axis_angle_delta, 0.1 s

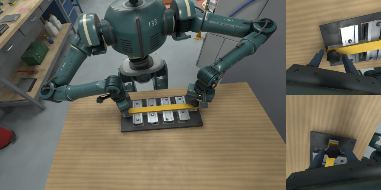R 323 -139 984, -1 0 -100, -95 -30 1, 60. L 364 224 985, 0 0 -100, -51 -86 0, 60. Base. Camera 679 -38 1601, -57 1 -82, 15 98 -9

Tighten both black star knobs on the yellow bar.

right position: 0.0 -0.2 2.3; rotation: 0.38 -0.73 0.57 0.1
left position: 0.0 0.2 2.3; rotation: -0.33 -0.94 0.08 0.1
base: 0.0 0.0 0.0
